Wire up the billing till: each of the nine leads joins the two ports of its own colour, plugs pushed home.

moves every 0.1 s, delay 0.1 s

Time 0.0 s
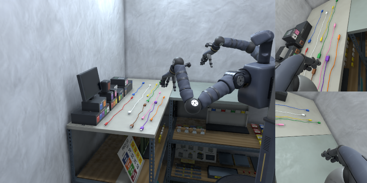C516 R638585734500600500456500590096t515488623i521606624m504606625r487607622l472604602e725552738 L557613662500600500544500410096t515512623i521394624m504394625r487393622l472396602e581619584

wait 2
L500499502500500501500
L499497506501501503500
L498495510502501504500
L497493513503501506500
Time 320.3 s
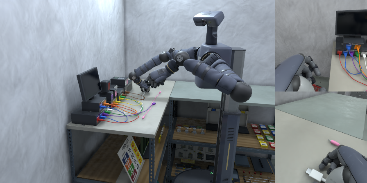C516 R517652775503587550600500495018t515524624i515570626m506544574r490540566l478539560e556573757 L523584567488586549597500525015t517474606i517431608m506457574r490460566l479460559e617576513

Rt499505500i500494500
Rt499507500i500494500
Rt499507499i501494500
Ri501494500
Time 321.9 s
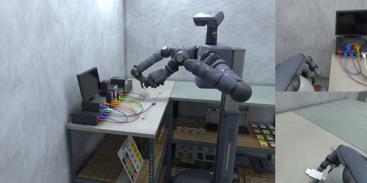C516 R515641771489587548597499523007t516531625i516560626m506544566r490540559l479540553e559564761 L523584567488586549597500525015t517474606i517431608m506457574r490460566l479460559e617576513

R493486487500482499500r499501499l500501500
R492488485500482500500
R491490483500482500500
R490491483500482499500r500501500
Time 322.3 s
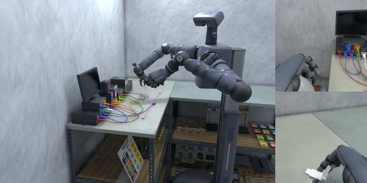C516 R511634765477587544587499549007t516531625i516560626m506544565r490541558l478541553e560557762 L523584567488586549597500525015t517474606i517431608m506457574r490460566l479460559e617576513

R489491482500481499500
R490492482500481500500
R490492482500482500500
R490492483500482499500
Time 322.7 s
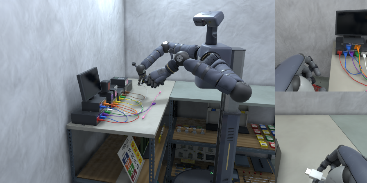C516 R505630755465587534567498574007t516531625i516560626m506544565r490542558l478541553e559553761 L523584567488586549597500525015t517474606i517431608m506457574r490460566l479460559e617576513

R490492483500481499500
R490492482499481500500
R488493485500482500500
R486494490500482500500
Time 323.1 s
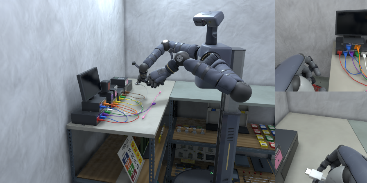C516 R501627748458588524546498589007t516531625i516560626m506544565r490542558l478541553e559550761 L523584567488586549597500525015t517474606i517431608m506457574r490460566l479460559e617576513

R482497496500483500500
R477499503500485500500
R475501507500489500500t502508498e502506503
R477502507i501491497e498510500
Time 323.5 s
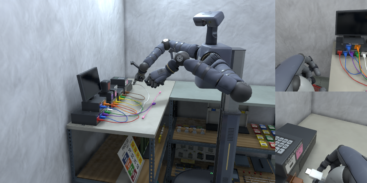C516 R490626747454588513522497598007t516531625i516560626m506544565r490542558l478541553e560549762 L523584567488586549597500525015t517474606i517431608m506457574r490460566l479460559e617576513

R484502504t502510498i501490497r500500499l500500499
R493500501t502508498i501492498
Rt501508498
hold
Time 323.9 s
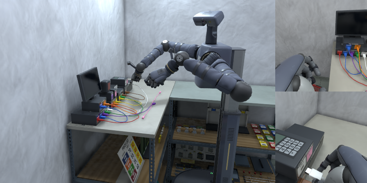C516 R486627748454588512521497598007t517531625i516560626m506544565r490542557l478541552e559551761 L523584567488586549597500525015t517474606i517431608m506457574r490460566l479460559e617576513

Ri501492497l501500501
R499500501500501500500
R497500501501504500500
R496500500501504500500
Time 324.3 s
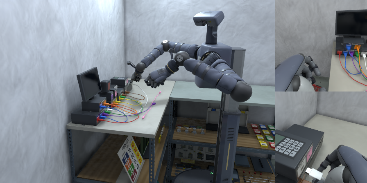C516 R486627748454588513522497597007t517530625i516560626m506544565r490542557l479541553e559551761 L523584567488586549597500525015t517474606i517431608m506457574r490460566l479460559e617576513

R496500500
R498500501
hold
hold
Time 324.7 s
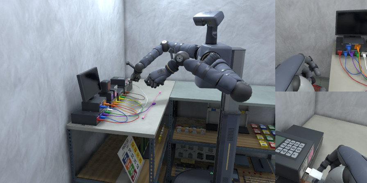C516 R484627749454587515525496597007t517530625i516560626m506544565r490542557l479541553e557551759 L523584567488586549597500525015t517474606i517431608m506457574r490460566l479460559e617576513

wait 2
R499499500
R497499501500499500500
R496500501
R496500501
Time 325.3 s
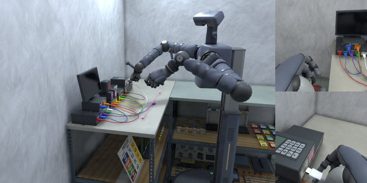C516 R484627749454587515524497597007t517530625i516560626m506544565r490542557l479541553e557551759 L523584567488586549597500525015t517474606i517431608m506457574r490460566l479460559e617576513

R495500501
R495500501
R497500501
Rt500509497i501490497
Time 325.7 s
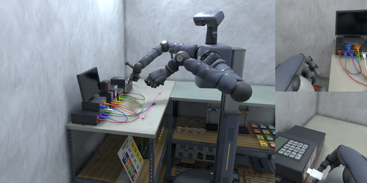C516 R482627749454588515524496597007t517531625i515560626m506544565r490542557l479541553e556552758 L523584567488586549597500525015t517474606i517431608m506457574r490460566l479460559e617576513

Rt501510497i502489497m500501499r500501499l500500499
Rt501512497i502488496
R498500500t501513496i502486495
Rt502517495i503482494
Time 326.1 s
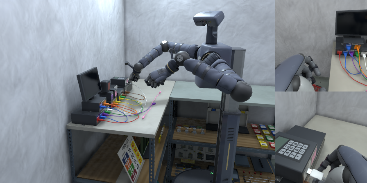C516 R482627749454588515524496597007t516531624i515560626m506545564r490543557l478541552e556552758 L523584567488586549597500525015t517474606i517431608m506457574r490460566l479460559e617576513

R495500501t503527490i505473488
R493501501t504533485i507467483
R491501501m500500499
R489501501l500501499
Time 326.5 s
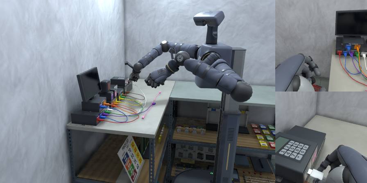C516 R481627750454588515525496597005t515532624i516560626m506545564r490543557l478541552e556552757 L523583567487586549597500525015t517474606i517431608m506457574r490460566l479460559e617576513

R488503500t505532486r500500499
R487502500
R487502499
R486503498t506532486
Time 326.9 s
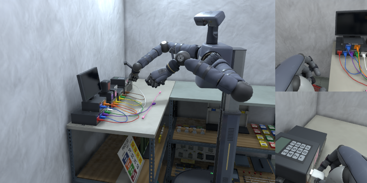C516 R480627750455588515525496597004t512534624i515561626m506545563r490543556l478542551e555553756 L524583567487586549597500525015t517474606i517431608m506457574r490460566l479460559e617576513

L496502500
R488502498
R492501499
R496500500
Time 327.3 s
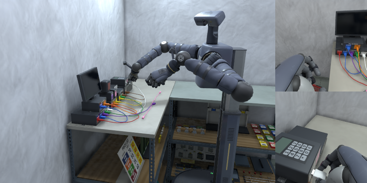C516 R479627750455588515525496597004t510535623i515563626m506545563r490543556l478542551e554553756 L524583567487586549597500525015t517474606i517431608m506457574r490460566l479460559e617576513

hold
R496501500
L498500500
hold
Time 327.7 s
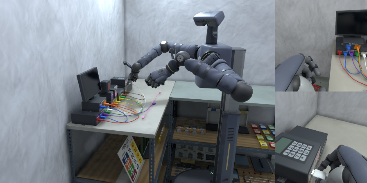C516 R479627750454588515525496597004t511535623i515562626m506545563r490543556l478542551e555552757 L524584567487586549597500525015t517474606i517431608m506457574r490460566l479460559e617576513

Rt506525490i506471487
Rt502510497i502488497
R497501499t500499500i500501500
R502501499499502501500t501498500i500502500
R509502498498504501500t501497500i500502499
R515503497498506502500t500496500i500503500
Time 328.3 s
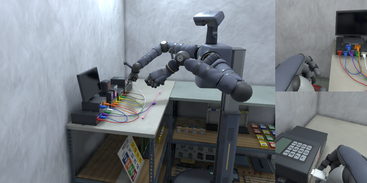C516 R480627750454587515526497597007t511533623i515565626m506545563r490543556l478542551e555552757 L523584567488586549597500525015t517474606i517431608m506457574r490460566l479460559e617576513

R518502497498506502500t502495500i500504499m500501503r500498503l500499501
R513501498499504501500t503496501i500502500m500499506r500498506l501498505
Rt503497501m500499504r500499505l500498504
Ri500499500m500499506r500499503l501498506
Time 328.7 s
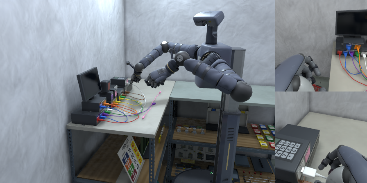C516 R486627749453587516533500594013t513528624i515568626m506545566r490541559l478541552e557553759 L523584567488586549597500525015t517474606i517431608m506457574r490460566l479460559e617576513

Rt501499500m500499505r500500502
Rt501504500i500495499m500500506r500499505l501499504
Rt501505500i500494500
hold
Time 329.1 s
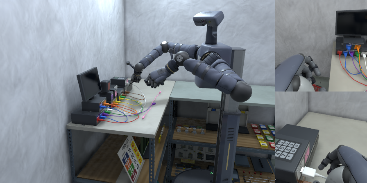C516 R486628749453587516534500594013t514527624i515567626m507543572r490540563l479539558e557553759 L523584567488586549597500525015t517474606i517431608m506457574r490460566l479460559e617576513

Rt500504500i500495500
Rt500504500i501494500
Rt500504500i501494500
Rt500504500i501494500
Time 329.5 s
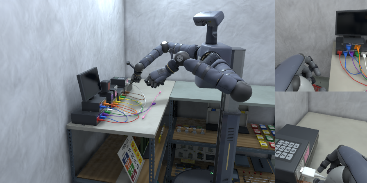C516 R486628749453587516533500594004t515533624i515560626m507544574r490540566l479539559e557553759 L523584567488586549597500525015t517474606i517431608m506457574r490460566l479460559e617576513

Rt500504500i501494500
Rt500504500i501494499
Rt500501500i500497499
Rt501510497i502488496m500500499r500501499l500501499
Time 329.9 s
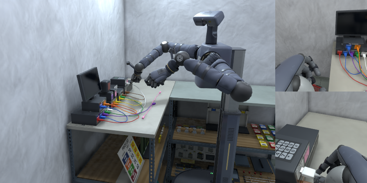C516 R486628749453587516533500594000t515536625i516555626m507544574r490540566l479539559e557553759 L523584567488586549597500525015t517474606i517431608m506457574r490460566l479460559e617576513

Rt502519493i503480492m500500497r500500497l500500498
Rt503525489i505474488l501500497
R497499500m500500497r500500497l501500497
R493498500i503475488m500500497r500500497
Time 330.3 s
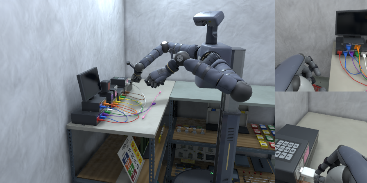C516 R486628749453587517534500594000t515538624i518553626m507544571r490540563l479539557e557553759 L523584567488586549597500525015t517474606i517431608m506457574r490460566l479460559e617576513

R490498500m500500497r500500497l500500497
R488498501t504524490m500500497r500500497l500500498
R486499502m500500497r500500497l500500498
R483499502m500500497r500501497l500501498
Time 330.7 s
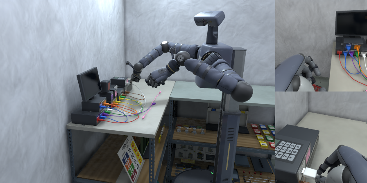C516 R485627749454587517534500594000t511539624i516554626m507544567r491540559l479539554e556553758 L524583567487586549597500525015t517474606i517431608m506457574r490460566l479460559e617576513

R480500502
R479500501i505473487m500500497l500501498
R481500501r499501499l500501499
hold
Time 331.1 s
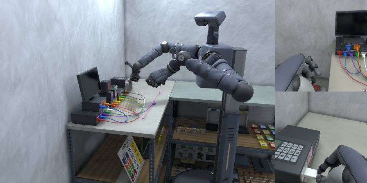C516 R483627749455588517535499594000t511541623i516555627m507544564r491541557l479540552e555553756 L525583567487586549597501524015t517474606i517431608m506457574r490460566l479460559e617576513

R486500500 L493503501
R491500499m500501499r500501499l500501499
R495500498
R498500497
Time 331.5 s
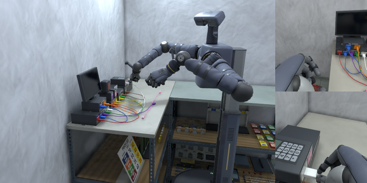C516 R484627749454587517535500594000t511541623i516556627m507545563r490542556l478542551e555553757 L524584567487586549597500525015t517474606i517431608m506457574r490460566l479460559e617576513

R499500497 L498501500
hold
L499500499
hold
Rr500501500
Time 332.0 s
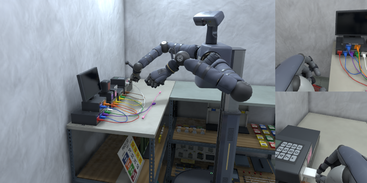C516 R484627749453587517534500594000t512541623i517555627m507545563r490542556l478542551e556553758 L523584567488586549597500525015t517474606i517431608m506457574r490460566l479460559e617576513

Rt504515494i503479491m500499502r500500501l500499501
R499499497t503500499i500496497m500499506r500499504l501499503
R502498496t502488501i498509499m500497509r500498508l501497506
R505495496t502486501i497512499m500499508l500499505
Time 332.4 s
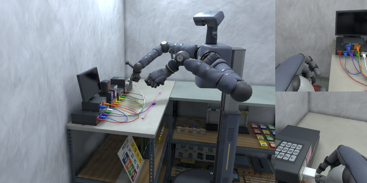C516 R484627749453587517534500594000t514540623i517557626m507544566r490541559l478541553e556553758 L523584568488586549597500525015t517474606i517431608m506457574r490460566l479460559e617576513

R510489495t501486501i498512499m500500506l500499503
R515483496t500494500i499506499m500500502r500500502l500500502
R526481495i500501500m499501502r500500502l501499502e513485511
R535482493l500500502
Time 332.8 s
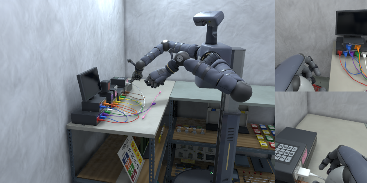C516 R490621747453587516533500594014t515526624i515568625m507543574r490540564l478539557e558550760 L523584567488586549597500525015t517474606i517431608m506457574r490460566l479460559e617576513

R527472494l500500502
R512459497
R503453499
R500454500500501499500
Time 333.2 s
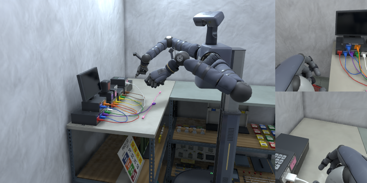C516 R499607745453587516533500594015t515526624i515568625m506544574r490540566l478539560e565543765 L523584567488586549597500525015t517474606i517431608m506457574r490460566l479460559e617576513

R500470500
R500490500
hold
hold
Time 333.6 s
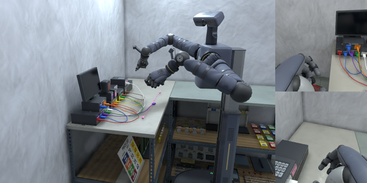C516 R499596745454587517534500594015t515526624i515568625m506544574r490540566l478539560e568538766 L523584567488586549597500525015t517474606i517431608m506457574r490460566l479460559e617576513

hold
hold
R500503500e500501499 L500504500e500504500
R500511500e500509499 L500511500e500511500
R500519500e500518500 L500519500e500518500
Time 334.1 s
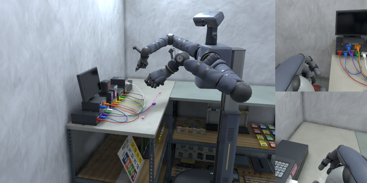C516 R499597745454587517534500594015t515526624i515568625m506544574r490540566l478539560e568538766 L523584567488586549597500525015t517474606i517431608m506457574r490460566l479460559e617577513

R500524500e500523500 L500524500e501522500
R500527500e499524500 L500527500e502523501
R500524500e499522500 L500524500e501522500
R500520500e500521500 L500520500e500521500
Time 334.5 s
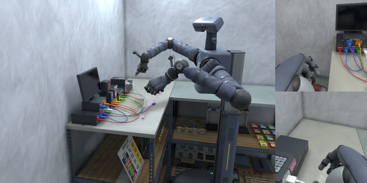C516 R499609745454587517534500594015t515526624i515568625m506544574r490540566l478539560e567550766 L523596567488586549597500525015t517474606i517431608m506457574r490460566l479460559e617588513

R500520500e500521500 L500520500e500520500
R500518500e501519500 L500518500e499519500
R500511500e502514500 L500511500e497516499
hold
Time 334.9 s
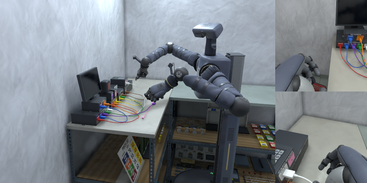C516 R499617745454587517534500594015t515526624i515568625m506544574r490540566l478539560e567556766 L523604567488586549597500525015t517474606i517431608m506457574r490460566l479460559e617595513

hold
hold
hold
hold
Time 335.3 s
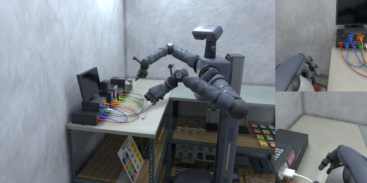C516 R499617745453587517534500594015t515526624i515568625m506544574r490540566l478539560e568558766 L523604567488586549597500525015t517474606i517431608m506457574r490460566l479460559e617597513

R500500500 Lt501501501i500499501
Lt501505508i498493509
Lt501518516i497479516
Lt499530517i498473515
Lt499531509i500473506
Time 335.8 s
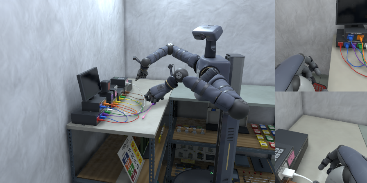C516 R499617745454587517534500594015t515526624i515568625m506544574r490540566l478539560e568558766 L523605567488586549597500525026t518480614i515422618m506457574r490460566l479460559e617597513

Lt498520501i501484500
Lt498509498
hold
hold
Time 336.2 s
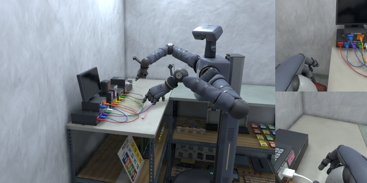C516 R499617745454587517534500594015t515526624i515568625m506544574r490540566l478539560e568558766 L523605567488586549597500525070t515511623i515395624m506457574r490460566l479460559e617597513

R507496505500491500500 L496503524500504500500t500489501i500507501
R514492509500483500500 L491506547500508500500i500512501
R516490512500481500500 L491506556500509500500t500487501i500512501
R516491512500481500500 L491506556500509500500t500489500i500508499
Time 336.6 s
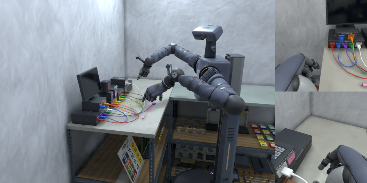C516 R504614747451587507515500599015t515526624i515567625m506544574r490540566l478539560e579558773 L520607584493586550599500515053t515500625i515407626m506457574r490460566l479460559e606587511

R516492509500481500500 L489507554500509500500t500488500i500509499
R517492505500481500500 L489507553500510501500t500488500i500511500e450461510
R518493504499481500500 L490507553500510501500t500489500i500512500
R518494503499481500500 L490505554500509501500t500490500i500512500
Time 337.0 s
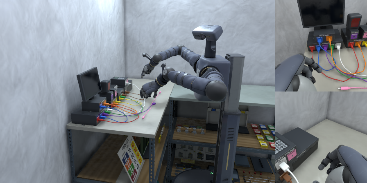C516 R510611750451587495489500599015t515526624i515567625m506544574r490540566l478539560e592561781 L516609605499587550600500502036t515488625i515417625m506457574r490460566l479460559e589575513

R519496502500481501500 L492506555500509500500t500491500i500510500
R519497500500481501500 L494507555500509500500t500493500i500505500
R519496499500481500500 L498507554501509500500t500498500i500504500e453480536
R519496499500481500500 L503507554501509501500t500498499i500504499e457484538
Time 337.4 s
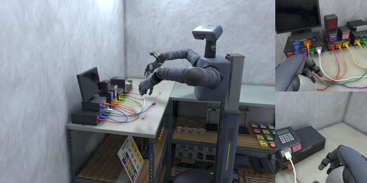C516 R520609750455587479457500590014t515526624i515567625m506544574r490540566l478539560e615574787 L514613632508587549599499486020t515478625i515428625m506457574r490460566l479460559e560559529

R520496499500481500500 L508507553500509501500t501488497i502515497m500500498r500500498l500500499e460490540
R520496499500481500500 L512507553500509500500t500494499i500505499m500500499r500500499l500501500e463494541
R519496499499481500500 L512507553501509500500t501488498i501511498m500500497r500500498l500500498e466497543
R519496499499481500500 L512508553501509501500t499506502i498492502m500500501r500500501l500500501e469499546
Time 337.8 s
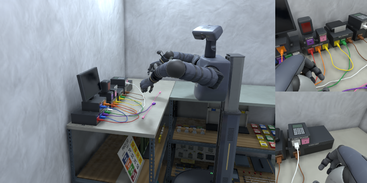C516 R528607749462587468436500577014t515526624i515567625m506544574r490540566l478539560e628583787 L518616653514587548596500473008t516470623i516437624m506457573r490460565l478461559e547556543

R519496499500481500500 L511508552500509501500
R519496499500481500500 L511510551500510500500
R518496499500481500500e516520492 L509522541500510500500t500504500i500497500
R517497498500482500500 L506534529501510500500
